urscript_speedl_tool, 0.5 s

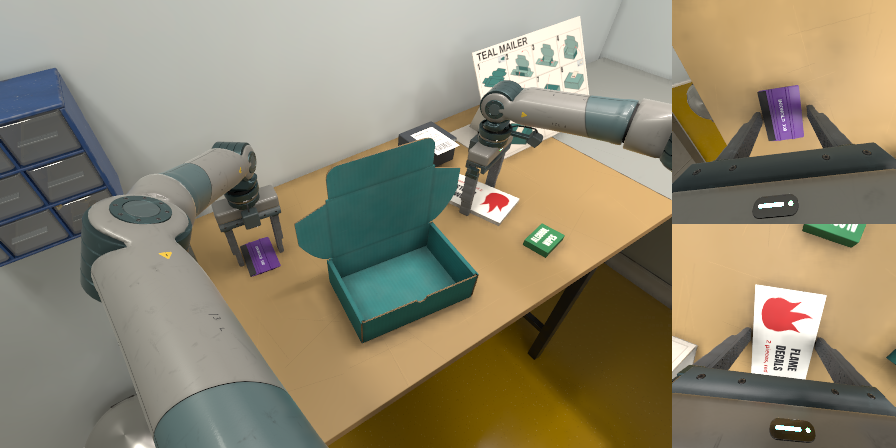R 320 680 757, 0 100 -1, -67 0 -74, 121. L -218 680 597, 0 100 0, 92 0 39, 84. Base. Camera 692, -4 71 71, 100 6 0

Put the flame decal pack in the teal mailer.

speedl(in_tool([0.001, 0.001, 0.001, 0.01, -0.01, 0.00]), a=5) # right
rq_move(25) # right
speedl(in_tool([-0.001, 0.000, 0.000, 0.00, 0.00, 0.00]), a=5) # left
rq_move(100) # left
set_base([0.000, 0.000, 0.000])
